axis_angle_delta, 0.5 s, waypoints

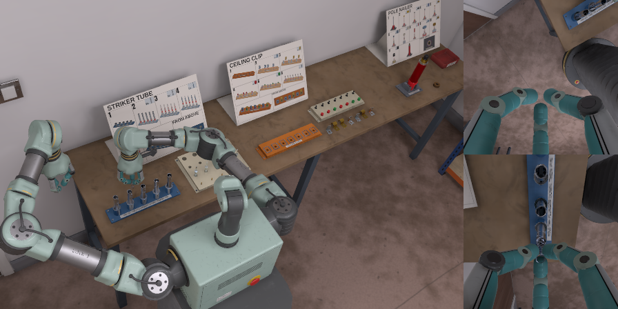R 520 77 186, 0 0 -100, -87 50 0, 6, tips 0 -11 146, 9 5 147, -9 5 146. L 471 333 388, 0 0 -100, 0 -100 0, 9, tips 0 13 147, 11 -6 146, -11 -6 147. Base. Camera -476 455 1687, 48 -40 -78, -52 -85 11

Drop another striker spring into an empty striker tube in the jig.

right position: -0.1 1.4 -0.6; rotation: 0.78 -0.62 -0.03 0.4; gripper: 0.0; thumb: 0.0 1.2 -0.6; index: -1.6 -1.1 -1.1; middle: 1.5 -0.9 -1.0
left position: 0.0 -0.1 0.0; gripper: 1.0; thumb: 0.0 0.0 0.0; index: 0.0 0.0 0.0; middle: 0.0 0.0 0.0
